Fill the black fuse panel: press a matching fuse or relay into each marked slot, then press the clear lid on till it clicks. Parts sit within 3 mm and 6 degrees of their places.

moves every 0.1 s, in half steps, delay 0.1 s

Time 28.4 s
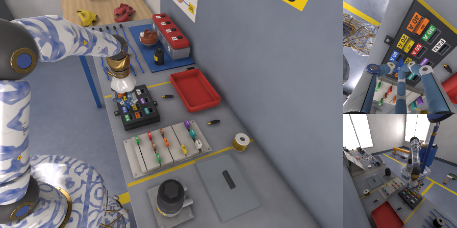C551 R463651387502600501593498537003t500490645i505508642m496508643e435549320

hold
R500502500
R500504500500502500500
R500508500
R498510502
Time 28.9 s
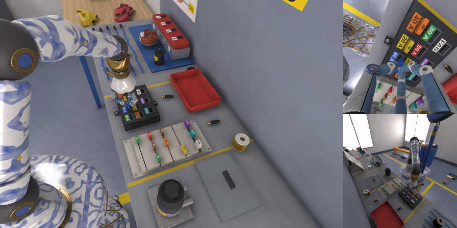C551 R463652387502600501593498536003t500490645i505508642m496508643e436550320

R498510502
R500510500
R500510498
R500510500
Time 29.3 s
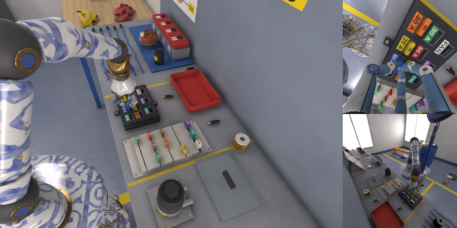C551 R462654387502600501593498536003t500490645i505508642m496508643e436550321

R500512500
R500516500t500540464
R500518500
R500518500
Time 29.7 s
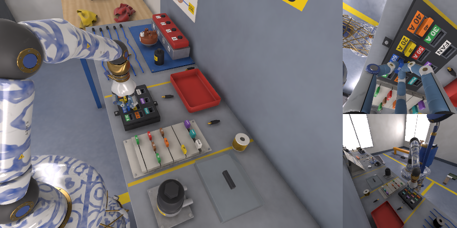C551 R462656387502600501593498536003t500490645i505508642m496508642e436551322

R500522498i464474453
R500526498m537473450
R500528498t500539465
R502532498
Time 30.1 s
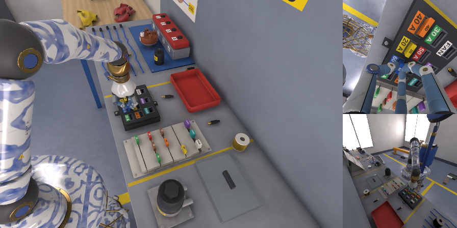C551 R462657387502600501593498536003t500491644i505509642m496509642e437551322

R500528500
R502502502500500500500
R502500500t500538466
hold
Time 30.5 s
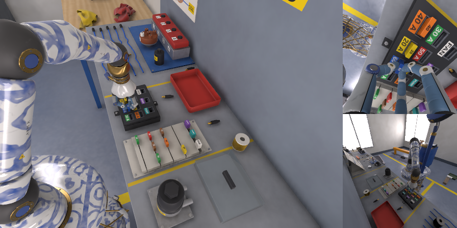C551 R462657387502600501593498536003t500490644i505509642m496508643e437551322

hold
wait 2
R502502500498500502500t500536470i466476459m536475456
R502500500t500518489i481486485m520486484
R500500500500500500500t500499500i499500500m500499500
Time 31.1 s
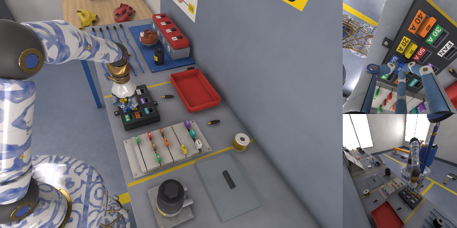C551 R462657387501600501593499536003t500490644i505509642m496509643e437551322

Rt500499500i501500500m499500500
R500502500t500499500i501501500m499501500
Rt500499499i501500499m500500499
Rt500497499i502501499m498501499
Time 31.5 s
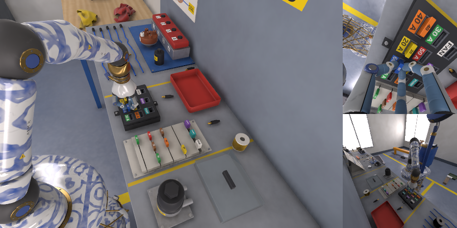C551 R462657387501600501593498536009t500487645i507510643m493510644e437551322

Rt500493500i506501501m492501501
Rt500492502i508501503m491502502
R500498500i508500503m491500502
R500486500i506500503m494500502
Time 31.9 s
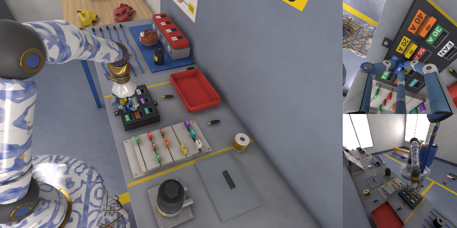C551 R462657387501600501593498536023t500479646i515511645m485511645e437551322

R501472496t500499501
R507462481i502500501m498500501
R513462461
R523474435i501500500
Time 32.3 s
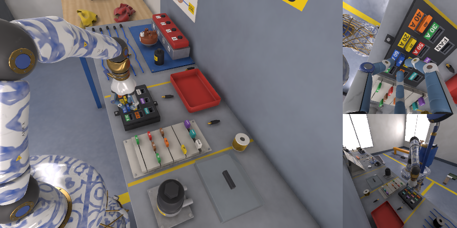C551 R464650383502600501593498536027t500478647i518511647m482511646e435548317

R530488415498500502500
R535498406
R533502408498498502500
R530506415
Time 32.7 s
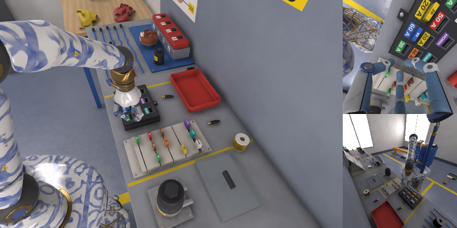C551 R471649364501600501593499537027t500478647i519511647m482511646e432544306

R526510427
R520516446
R513518465
R506512483
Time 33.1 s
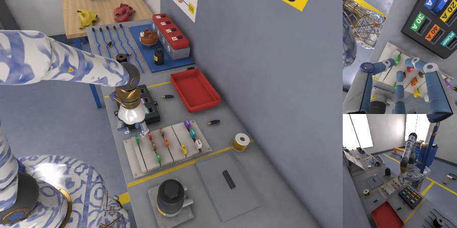C551 R475652352501600501593499537027t500478647i519511647m482511646e431543302

hold
hold
hold
R500516500
R500530500500500502500
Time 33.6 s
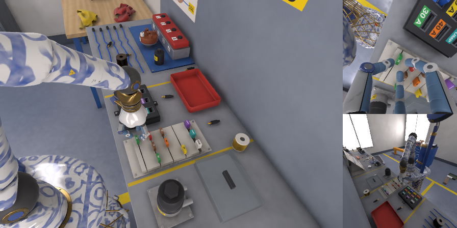C551 R476653351501600500593499537027t500478647i519511647m482511646e431543302

R500532500
R500526500t500503500i498499500m502499500
R500516500t500505500i496497500m504498500
R500508500t500505500
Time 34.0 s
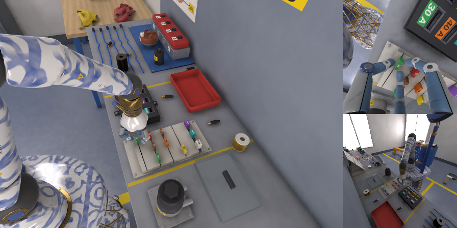C551 R476659351500600500593500537025t500480647i518510647m482510646e435544305

R500504500t500505500i496497500m504498500
Rt500505500i495498500m504498500
Rt500505500i495498500m504497500
Rt500500499i500500499m504497500
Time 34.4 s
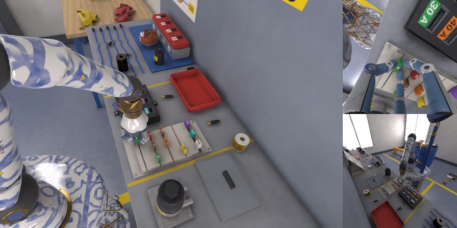C551 R476660351500600500593500537015t500485647i513508647m487509647e435544305

Rt500499500m504497500
Rm505496499
Rt500519490i478487486m520487485
Rt500536475i461477464m536478463
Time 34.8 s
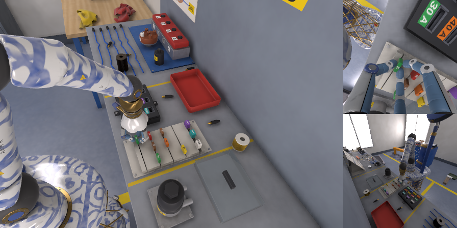C551 R476660351500600500593500537013t500484647i513508646m490507647e435544305

R500496500t500544460i457474446m540474444
R500482500t500542462i461475448m539475445
R500466500t500541463i462474449
R497450508t500540465m539474446
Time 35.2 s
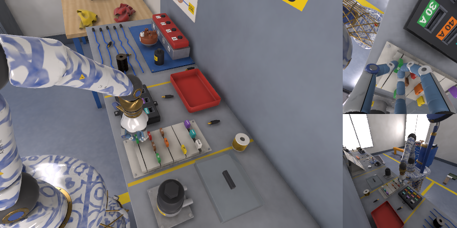C551 R476658351500600500593500537002t500488645i504507642m495506644e433543303

R493442519
R486450542
R479464564
R475482577500500498500
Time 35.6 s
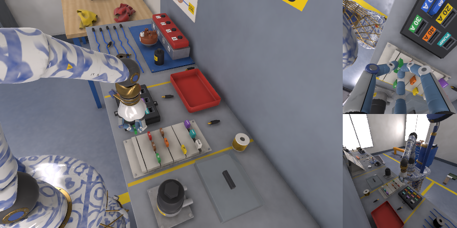C551 R473647358500600500593500537002t500488645i504507642m495506644e430543303

R475498577
R476512569
R482522554
R490526531
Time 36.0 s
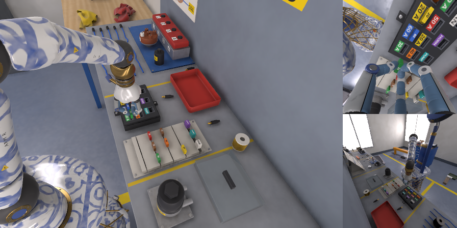C551 R468647373501600500593499537002t500488645i504507642m495506644e434546312

R494524515
R497514504
hold
hold
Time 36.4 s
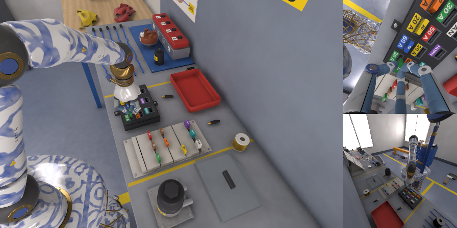C551 R467651376501600500593499537002t500488645i504507642m495506644e435547314

hold
hold
R500502500500498498500
R502504502500496498500
R502508502500496500500
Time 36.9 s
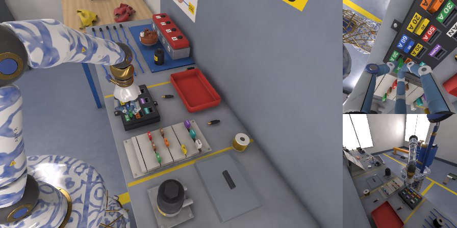C551 R467651376501600500593498538002t500488645i504507642m495506644e435547314

R500510500
R500512500
R500510500
R500510500
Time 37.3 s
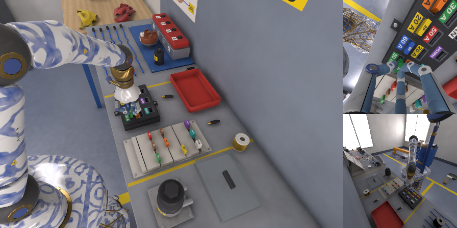C551 R467654377501600500592499539002t500488645i504507642m495506644e436548315

R500510500
R500512500
R500516500
R500518498
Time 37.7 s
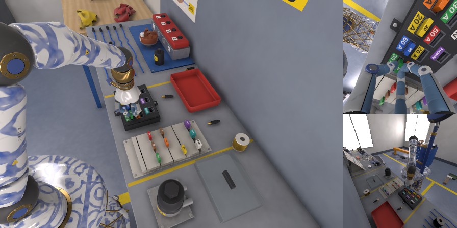C551 R467655377501600500592499539002t500488645i504507642m495506644e437548316

R500518498
R500522500
R500524500
R500528498
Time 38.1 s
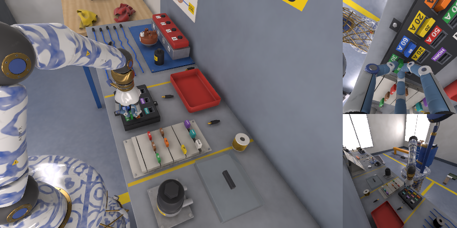C551 R467656377501600501592498539002t500489644i504507642m495507644e437548316

R500526500
R500530500
R502502502500500500500
R502500500i463473450
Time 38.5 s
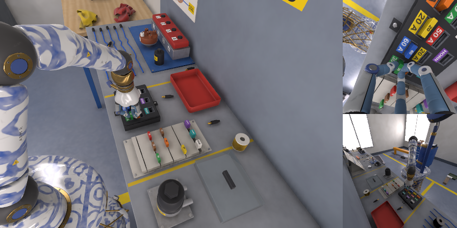C551 R467658377502600501592498539002t500489644i504508642m495507644e437548316

hold
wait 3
Rt500537470i464475455m537475452
R502500500t500519489i480486484m521486483
Rt500499500i499500500m501500500
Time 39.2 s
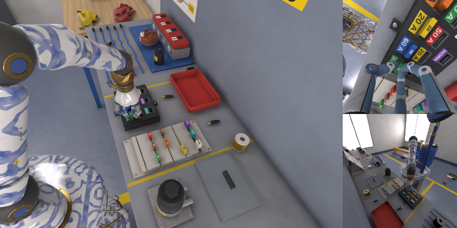C551 R467657377502600501592498539002t500489644i504507642m495507644e437548316

Rt500499500i501500500m499500500
Rt500499499i501501499m499500499
Rt500499499i501500499m500500499
Rt500498499i502501499m498501499
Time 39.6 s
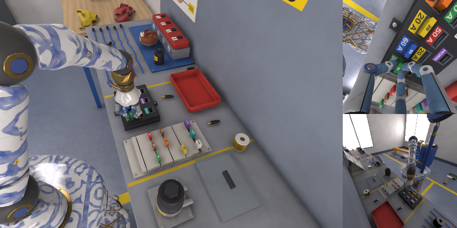C551 R467657377502600501592498539009t500485644i506509643m492508645e437548316

Rt500493501i508502502m492503501
Rt500491502i510502503m491503501
R498498500t500494502i509502503m492502502
R498484500t500498501i506501502m495501501
R503472496t500500501
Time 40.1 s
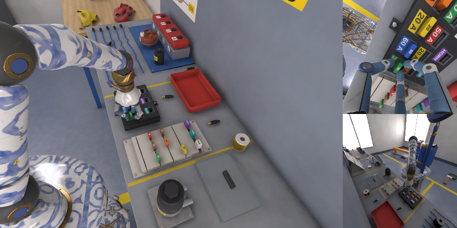C551 R467657377502600501592498539025t500477646i516511645m484511646e436548315

R513462482500500502500i502500501
R526462461t500501500m499500500
R541474437
R552490418498502500500
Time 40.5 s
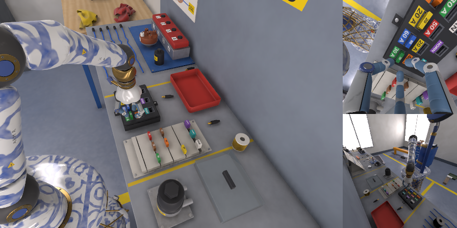C551 R471649371501600501592499539028t500478646i519511647m482511646e434545309

R557498409
R557500409498500502500
R557500409498502502500
R559502411
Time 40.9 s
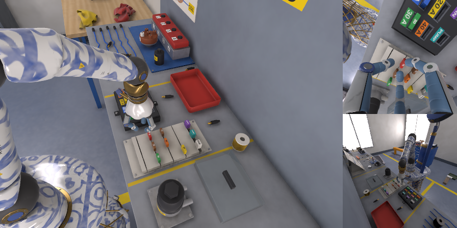C551 R483649352500600501592500538028t500478646i519511647m481511646e434543302

R554506417
R546510430
R531516450498502502500
R521520467
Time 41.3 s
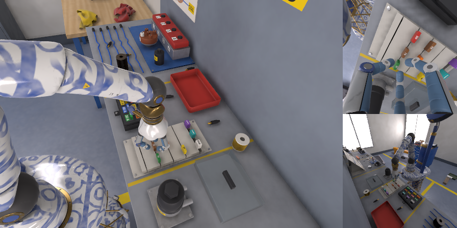C551 R494650335500600500593500537028t500478646i519511647m481511646e437544299

R510514483
hold
R500500500
hold
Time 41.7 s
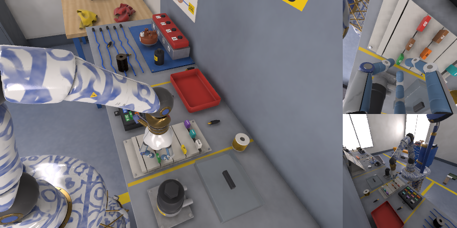C551 R496653332499600500593501537028t500478646i519511647m481511646e438544299

R500502500
R502514502500500498500
R503526505
R502530502
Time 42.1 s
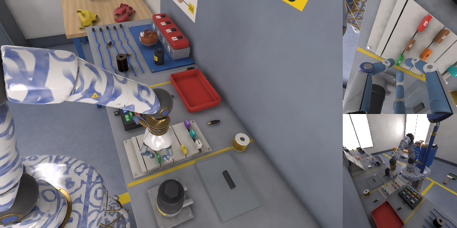C551 R497656333500600500593500537028t500478646i519511647m481511646e440545300

R502526500t500502500i498499500m502499500
R500518500t500504500i496498500m503498500
Rt500504500i496497500m503498500
R500502500t500504500i496497500m504498500
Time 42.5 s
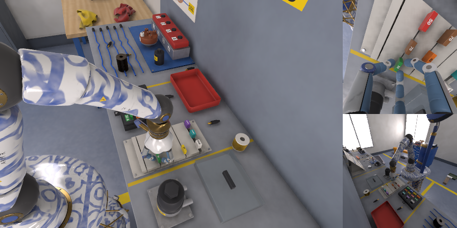C551 R497660333500600500593500537021t500481646i516509647m484510646e442546301

Rt500504500i496497500m504498500
R500500500t500504500i495498500m504498500
Rt500504500i495498500m504497500
Rt500499500i499500500m504497500
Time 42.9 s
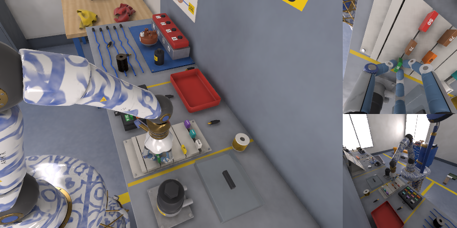C551 R497660333500600500593500537013t500485647i511507647m487508647e442546301

Rm504497500
Rm505496499
Rm503498500
R500496500t500519490i478486485m521487485
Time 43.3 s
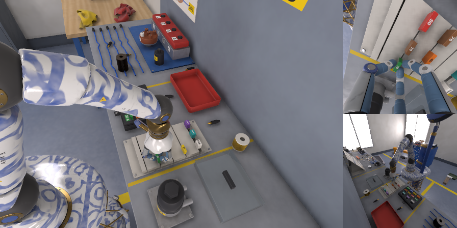C551 R497660333500600500593500537012t500483647i511507647m491506647e442546301

R500478500t500535476i461477461m536478462
R498458502t500543462i458474443m541474441
R492442517t500541464i460475444m540475442
R485436538t500540466
